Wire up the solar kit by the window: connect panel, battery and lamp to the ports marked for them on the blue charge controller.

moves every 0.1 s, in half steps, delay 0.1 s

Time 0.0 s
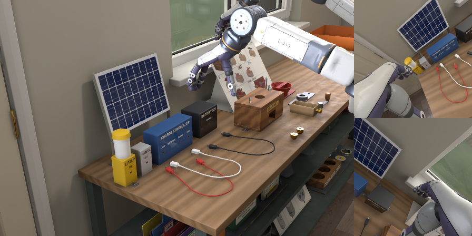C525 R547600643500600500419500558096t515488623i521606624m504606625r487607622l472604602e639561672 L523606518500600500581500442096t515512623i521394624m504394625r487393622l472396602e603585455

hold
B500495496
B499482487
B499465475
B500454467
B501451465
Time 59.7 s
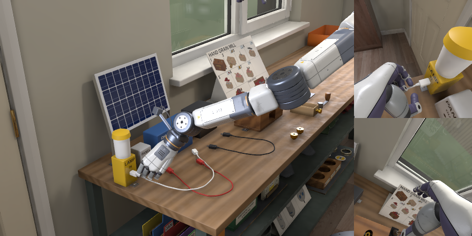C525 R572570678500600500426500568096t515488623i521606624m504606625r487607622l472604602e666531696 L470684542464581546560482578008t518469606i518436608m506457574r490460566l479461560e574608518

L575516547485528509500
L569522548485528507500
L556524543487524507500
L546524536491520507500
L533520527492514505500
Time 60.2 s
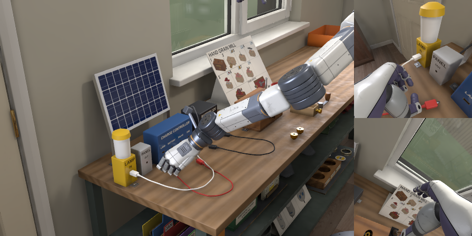C525 R572570678500600500426500568096t515488623i521606624m504606625r487607622l472604602e666531696 L487688553468584543577497563008t518469606i518436608m506457574r490460566l479461560e579604508

L524516518494510503500
L511508509
hold
hold
L495514509
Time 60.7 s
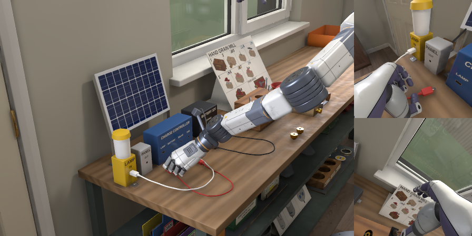C525 R572570678500600500426500568096t515488623i521606624m504606625r487607622l472604602e666531696 L491691556469585542581500559008t518469606i518436608m506457574r490460566l479461560e581606507

L489530515e494526523
L489536515500502498500e495530527
L491530509e498526520
L496526504e502522516
L500520502
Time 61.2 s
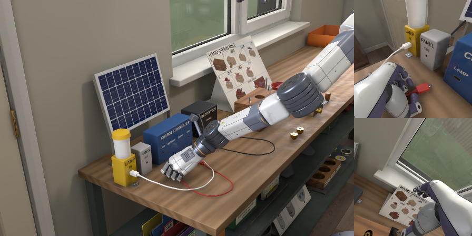C525 R572570678500600500426500568096t515488623i521606624m504606625r487607622l472604602e666531695 L489699559470586542581500558008t518469606i518436608m506457574r490460566l479461560e580612513

L500510500
hold
Lt499500501
Li499501501
Lt499496501i500504501
hold
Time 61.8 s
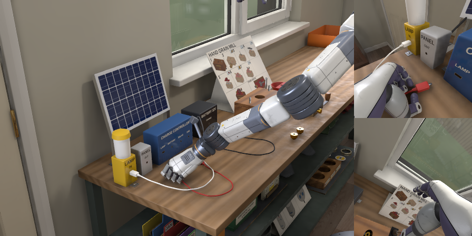C525 R572570678500600500426500568096t515488623i521606624m504606625r487607622l472604602e666531696 L489699559470585542581500558006t518469606i518438608m506457574r490460566l479461560e580613513

Lt500496500i501505500
Li501505500
Li500505500
Lt499498500i500505500
Lt499503500i500505500
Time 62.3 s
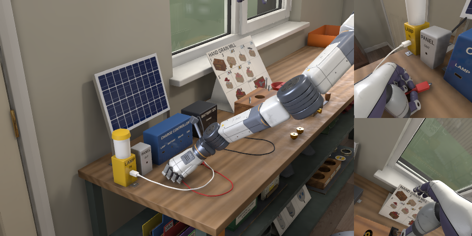C525 R572570678500600500426500568096t515488623i521606624m504606625r487607622l472604602e666531696 L489699559470585542581500558000t518465606i519444608m506457574r490460566l479461560e580613513

Lt499501500i500501500
Lt500497498i501503498m500500499r500500499l500500499
Lt500493497i501505497m500500497r500500497l501500497
Lt500493497i501506497
Lm500500497r500500497l501499497
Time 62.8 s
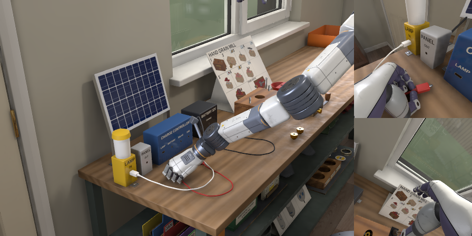C525 R572570678500600500426500568096t515488623i521606624m504606625r487607622l472604602e666531696 L489699559470586542581500558000t518464605i519447607m506457572r490460563l479461557e580613513

Lm500500497r500500497
Lt500493497i501506497m500500497r500500497l500500498
L500502500m500500497r500500497l500500498
hold
Lm500500497r500499497l500499498
hold
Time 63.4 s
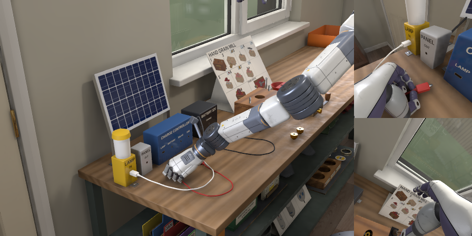C525 R572570678500600500426500568096t515488623i521606624m504606625r487607622l472604602e666531696 L489699559470586542581500558000t518464605i519447607m507457567r490460559l479460554e580613513

Lm500500497l500499498
L500494500m500499498r499499499
L500486500500498500500
L494474497502494500500t500494498m500499499r500499499l500499499
L489470491502488502500t500496499i501503499r500498499
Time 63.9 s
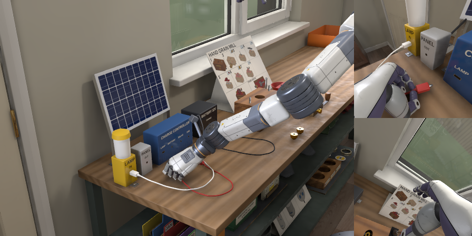C525 R572570678500600500426500568096t515488623i521606624m504606625r487607622l472604602e666531696 L489697559470586542581500559000t518463606i519447607m507456563r490458557l478459551e580612513

L485474489502484502500t500497499m500500501r500499500l500500501
L485484487500482502500r500500502
L483486486500480502500m500500502l501501502
L481488486502478502500
L481490486502478500500
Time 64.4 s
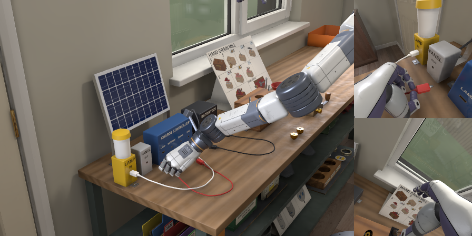C525 R572570678500600500426500568096t515488623i521606624m504606625r487607622l472604602e666531696 L484692555461584537569500572000t518464606i520447608m507455565r490458558l479459553e579612513

L483490486502480500500
L479490488500480502500
L479492494500482502500
L478496502500488502500
L480498506500494500500
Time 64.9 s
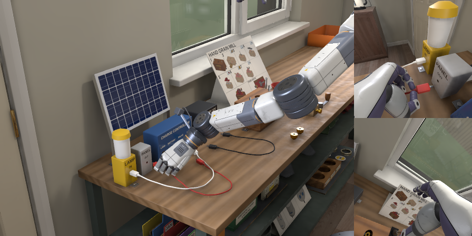C525 R572570678500600500426500568096t515488623i521606624m504606625r487607622l472604602e666531696 L480689553455584532558500582000t518464606i520447608m507455565r490458558l479459553e578614517

L489500507500498500500
hold
hold
L500500500
hold
L498500500498496496500
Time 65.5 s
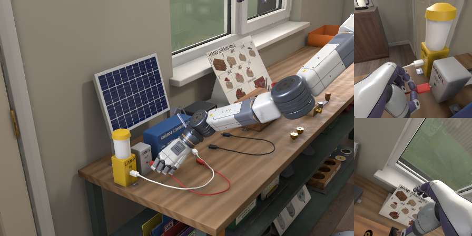C525 R572570678500600500426500568096t515488623i521606624m504606625r487607622l472604602e666531696 L477689554455584531556500583000t518464606i520447608m507455565r490458558l479459553e577615520

L498498502495494494500
L496498502495492492500
L496500502495492492500
hold
L496500502
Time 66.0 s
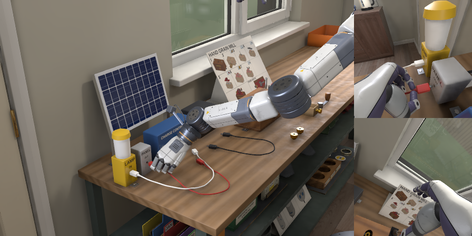C525 R572570678500600500426500568096t515488623i521606624m504606625r487607622l472604602e666531696 L477689554458587526552500586000t518464606i520447608m507455565r490458558l479459553e576616523

L496500502498500500500
L494498505
hold
L496500504
L496500504t501496498i500504498
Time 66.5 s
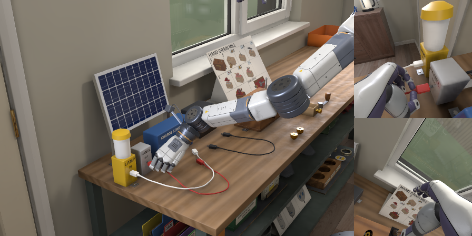C525 R572570678500600500426500568096t515488623i521606624m504606625r487607622l472604602e666531696 L476689554458587525551501586000t517464606i520447608m507455565r490458558l479459553e575617524

L495500507
L495500507i500505498
L495500507t501495497i501505497m500500499r500500499l500499499
Lt501494497i501506497m500500498
Lt501493497r500499498l500499499
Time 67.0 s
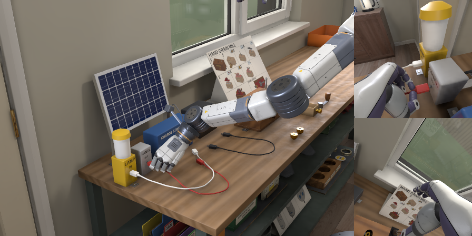C525 R572570678500600500426500568096t515488623i521606624m504606625r487607622l472604602e666531696 L475689555458587525551501586000t517464606i519447608m507455565r490458558l479459552e575617525

Li502507496
Ll500500499
L495500507i501507496
L493498511
L493498515
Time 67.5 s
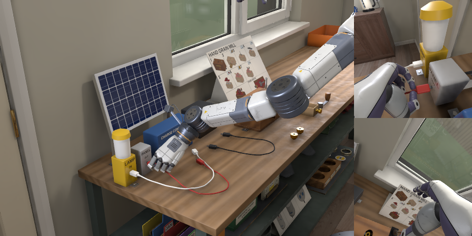C525 R572570677500600500426500568096t515488623i521606624m504606625r487607622l472604602e666531696 L475689555458587524551501586000t516464606i520447608m507455563r490457556l478458551e575617526

L493498515
L491500515
L490500517
L490500519502502500500
L488498521
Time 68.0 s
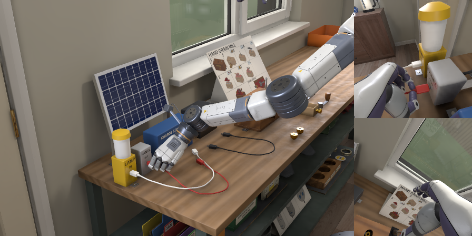C525 R572570677500600500426500568096t515488623i521606624m504606625r487607622l472604602e666531696 L475689555458587524551501586000t516463606i520447607m507455563r490457556l478458551e575618527

L486498523
L486500525e490498517
L486502525
L486498523
L487498527
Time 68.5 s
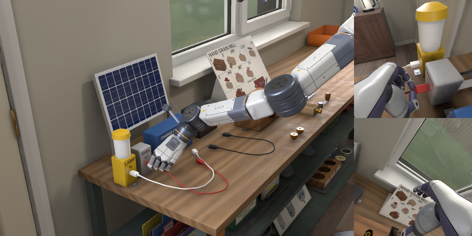C525 R572570677500600500426500568096t515488623i521606624m504606625r487607622l472604602e666531695 L474689556458587524551501586000t516463606i519446607m507455563r490457556l478458551e574617528

L485498530
L483496532
hold
L483496532
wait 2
L486496525
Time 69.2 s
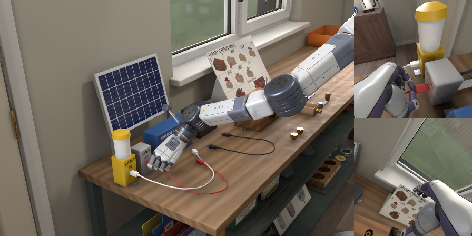C525 R573570677500600500426499568096t515488623i521606624m504606625r487607622l472604602e666531695 L474689556458587524550501586000t516462606i519446607m507455563r490457556l478458551e573618529

L490498521
L491500515
L495500511
L497500506
L498502502
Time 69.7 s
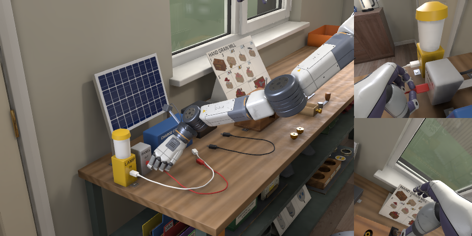C525 R572570678500600500426500568096t515488623i521606624m504606625r487607622l472604602e667531696 L474689556457587525551500586000t516462606i520446607m507455563r490457556l478458551e574617528

L500502502t502497498i500504498m500500502r499501502l500501501
L500502502t502502500i499496500m500500506r500502506l501501503
Lt501506502i498491500m500499508l501502507
Lt501506500i499491500m500501508r500501507l500501504
Lt501506500r500501505
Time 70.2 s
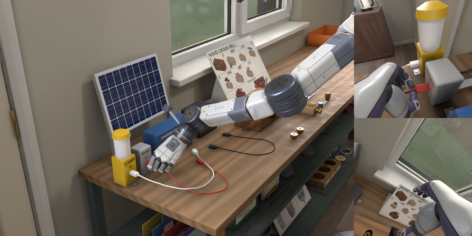C525 R572570678500600500426500568096t515488623i521606624m504606625r487607622l472604602e667531696 L474689556458587525552500586003t517466607i518440607m507455570r490459562l479460556e574617527

Lt501505500r500501503l500500502
Lt501502500r500500501
Lt500499500
Ll501500501
L502496500
L506482497l500500501
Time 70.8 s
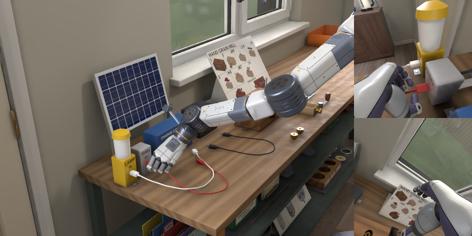C525 R572570678500600500426500568096t515488623i521606624m504606625r487607622l472604602e666531695 L474689556458587525552500586008t518470606i518437607m507457574r490460566l479461559e574617527

L516466498500504500500
L535466513500514500500
L557480533502526500500
L569494550502536502500
L574502557502540502500
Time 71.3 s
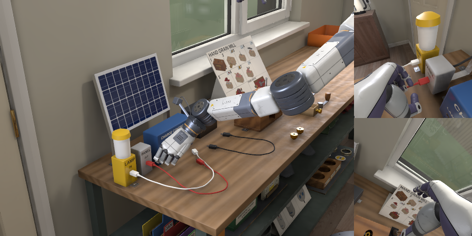C525 R572570678500600500426500568096t515488623i521606624m504606625r487607622l472604602e666531695 L483683560461587531562500578007t518469606i518437607m507457574r490460566l478461559e576612518

L572508559502540500500e509476469
L570512562502540500500e506478477
L566518564502542500500
L564522564502542500500
L556524559502536502500
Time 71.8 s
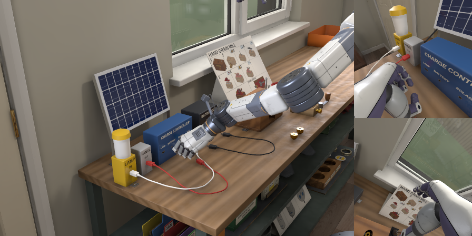C525 R572570678500600500426500568096t515488623i521606624m504606625r487607622l472604602e666531696 L503687579476586545588500548007t518469606i518437607m507457574r490460566l478461559e579607510

L547522554502530502500
L536518541502524500500
L523512528502516500500
L511506513502508500500
hold
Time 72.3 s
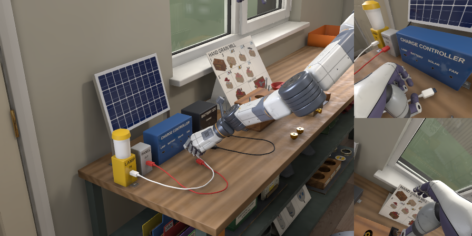C525 R572570678500600500426500568096t515488623i521606624m504606625r487607622l472604602e666531696 L512691588484585550595500531007t518469606i518437607m507457574r490460566l478461559e581610510

hold
hold
L498504502492500499500
L498508504485498495500
L499510506483498494500
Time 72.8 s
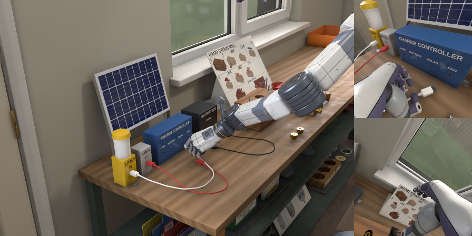C525 R572570678500600500426500568096t515488623i521606624m504606625r487607622l472604602e666531696 L512691588485587547595500531007t518469606i518437607m507457574r490460566l478461559e580610510

L499510506481498494500
L499510506481500494500
L499510508481500494500
L497510506481498494500
L499512506484498496500
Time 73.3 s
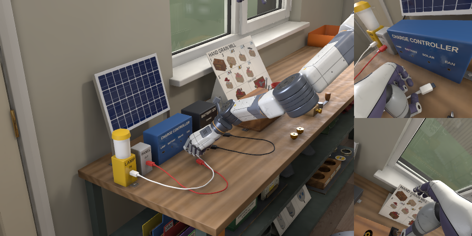C525 R572570678500600500426500568096t515488623i521606624m504606625r487607622l472604602e666531695 L512694589489594532595500532007t518469606i518437607m507457574r490460566l478461559e578613516

L499514506485498495500
L498520504487498495500
L498520504e494508519
L500520502
L500512502
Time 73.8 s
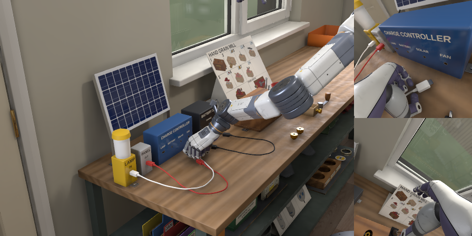C525 R572570678500600500426500568096t515488623i521606624m504606625r487607622l472604602e666531695 L511699590492597523594500533007t518469606i518437607m507457574r490460566l478461559e576616522

hold
hold
hold
Lt500501501
Lt500496501i500504501
hold
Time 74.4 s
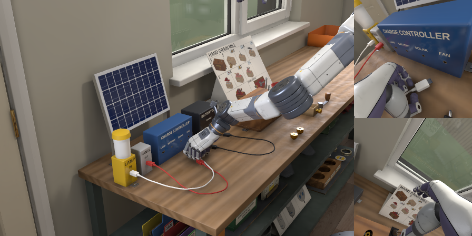C525 R572570678500600500426500568096t515488623i521606624m504606625r487607622l472604602e666531695 L512699590492597523594500533007t518469606i518437607m507457574r490460566l478461559e576617522

Li500505500
Lt500498500i501505500
Lt500498500i501505500
Li501505500
Lt499503500i500505500
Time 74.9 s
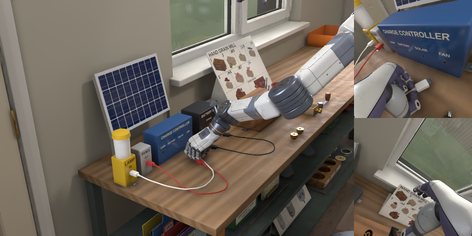C525 R572570678500600500426500568096t515488623i521606624m504606625r487607622l472604602e666531696 L512699591492597523594500533000t518464606i519445608m507457574r490460566l478461559e576617523

Lt500501499i500501499
Lt500496499i500503498m500500499r500500498l501500499
Lt501493498i501505497m500500497r500500497l501500497
Lt501493497r500500497
Li501506497m500500497r500500497l501500497
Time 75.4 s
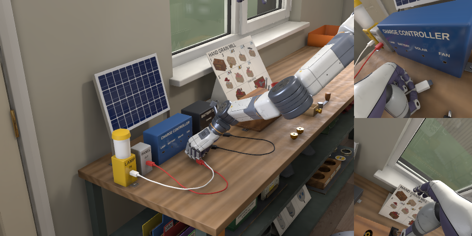C525 R572570678500600500426500568096t515488623i521606624m504606625r487607622l472604602e666531696 L512699591492597523594500533000t518464605i519447607m507457572r490460564l479460557e576617523

Lm500500497r500500497
Lm500500497r500500497l500500498
L500502498m500500497r500500497l500500498
hold
Lm500500497r500499497l500499498
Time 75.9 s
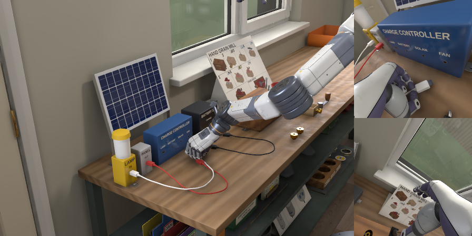C525 R572570678500600500426500568096t515488623i521606624m504606625r487607622l472604602e666531696 L511700590492597523594500533000t518463605i519447607m507456567r490460559l479460554e576617523

hold
Lt500494498m500500497l500499498
L500494500m500499498r499499499
L498486498
L493476495500496500500r500498499l500499499
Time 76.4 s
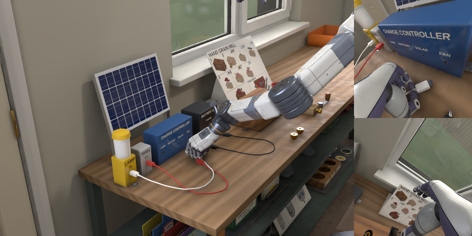C525 R572570678500600500426500568096t515488623i521606624m504606625r487607622l472604602e666531696 L512699590492597523594500533000t518463606i519447607m507456563r490459557l478459551e576617522

L489472489500490500500t500497499i500504499
L486476483500482500500i500503499m500500501r500499501l500500501
L482484476500478500500m500500502
L477490474498476500500r500501502l501501502
L477494472498476500500
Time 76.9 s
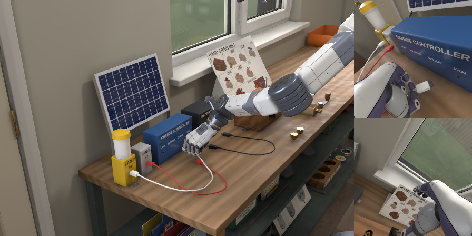C525 R572570678500600500426500568096t515488623i521606624m504606625r487607622l472604602e666531696 L508693586489597521589500545000t517464606i519447608m507456564r490457557l478459552e576615521

L477494474500474500500
L477494472500474500500
L477492474500474500500
L479492472500474500500
L479492474500476500500
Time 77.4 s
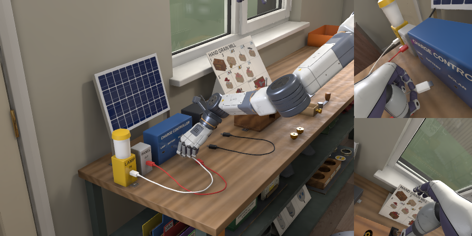C525 R572570678500600500426500568096t515488623i521606624m504606625r487607622l472604602e666531695 L501692578484597518575500566000t517464606i519447608m507456565r490458558l479459553e575616524

L477494472498476500500
L477494474498476500500
L477494474500476500500
L476494478500478500500
L477494486500482500500e490498521
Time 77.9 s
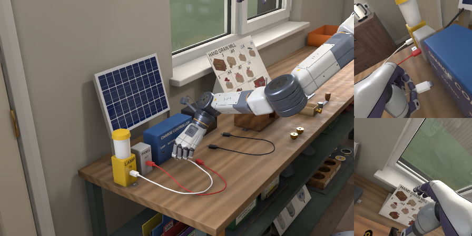C525 R572570678500600500426500568096t515488623i521606624m504606625r487607622l472604602e666531695 L496690572481597514560500580000t517464606i519447608m507456565r490458558l479459553e574617527

L480498496500488500500
L480498504500492500500
L488500505
hold
hold
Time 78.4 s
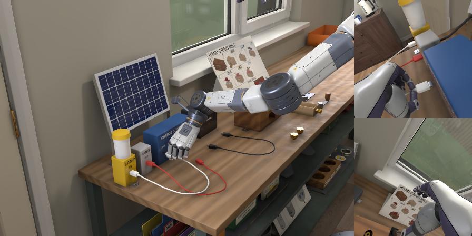C525 R572570678500600500426500568096t515488623i521606624m504606625r487607622l472604602e666531696 L491689571480597512554500584000t517464606i519447608m507456565r490458558l479459553e572617532

hold
L500500502498498498500
L498500502498496496500
L498498504498496496500
L498498504498496496500
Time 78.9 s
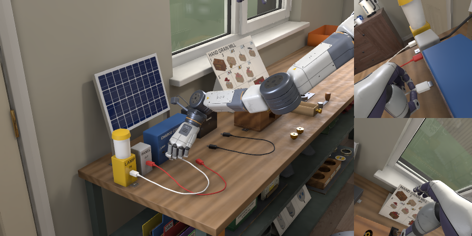C525 R572570678500600500426500568096t515488623i521606624m504606625r487607622l472604602e666531696 L491689571482598511552500585000t517464606i519447608m507456565r490458558l479459553e572617533

L496498504
L496500502500498498500
L496500502
L494500505
L494498505502500500500
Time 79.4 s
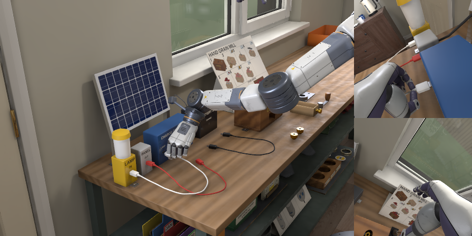C525 R572570678500600500426500568096t515488623i521606624m504606625r487607622l472604602e666531696 L490689572483598510551500586000t517464606i519447608m507456565r490458558l479459553e571618536

L494498505506500497500
L495498507508500495500t501496498i501504497
L493500507508500495500t501495498i501505497r500499499
Lt501494498i501506497m500500499l500499499
Lr499499498
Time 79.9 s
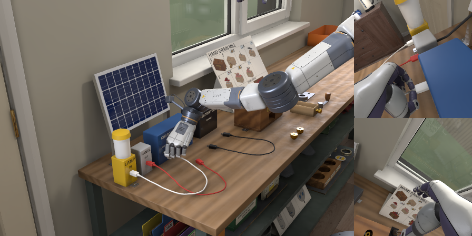C525 R572570678500600500426500568096t515488623i521606624m504606625r487607622l472604602e666531696 L490689573486598514550494586000t516463606i519447608m507456565r490458558l479459553e571618537

Lt502493497i501507496m500499498l500499499
Ll500500499
hold
L495500507
L493500511
L493500513
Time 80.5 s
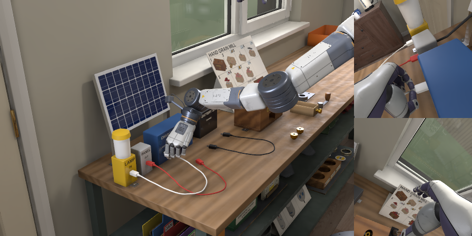C525 R572570678500600500426500568096t515488623i521606624m504606625r487607622l472604602e666531696 L489689573486598514550494586000t516463606i519447608m507455563r490457556l478458551e571618537

L493500515
L489500515500502500500
L488500517
L488500519
L488500521500500502500
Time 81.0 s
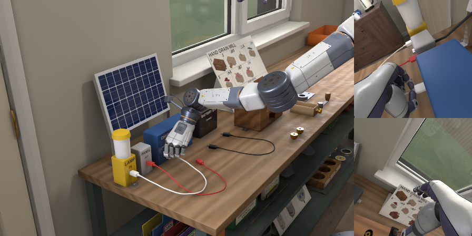C525 R572570677500600500426500568096t515488623i521606624m504606625r487607622l472604602e666531696 L489689573486598514550495586000t516462606i519446608m507455563r490457556l478458551e570618538

L486498521
L486496523500502502500
L488500519
L486498523
L486498525
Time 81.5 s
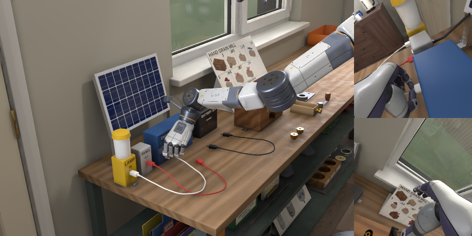C525 R572570677500600500426500568096t515488623i521606624m504606625r487607622l472604602e666531696 L488689574486598513550496587000t516461606i519445609m507455563r490457556l478458551e570618540

L485498528
hold
hold
L488498519
L493498513
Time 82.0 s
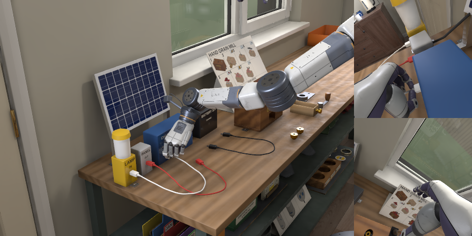C525 R573570677500600500426499568096t515488623i521606624m504606625r487607622l472604602e666531696 L488689575486598512549496587000t516461605i518445609m507455563r490457556l478458551e570618541

L496500504
L500500500500502500500
L502500500t502498498i501505496m500501502r500501502l500501501
Lt502503500i500497499m499502507r501503504l500501503
Lt501507502i499492500m499500508r500502508l501503506
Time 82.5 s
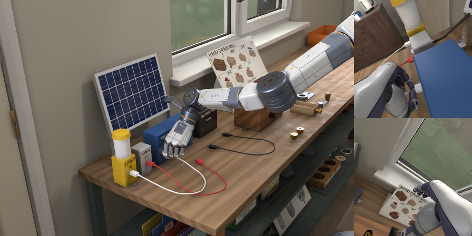C525 R572570678500600500426500568096t515488623i521606624m504606625r487607622l472604602e667531696 L488689574485598513551496586000t517462606i519445608m507455564r490458557l478459552e570618539

Lt501508502i499492500m500500509r500501507l501502507
Lt500507502m500500505
Lt501503500r500500502
Lt500500499
hold
hold
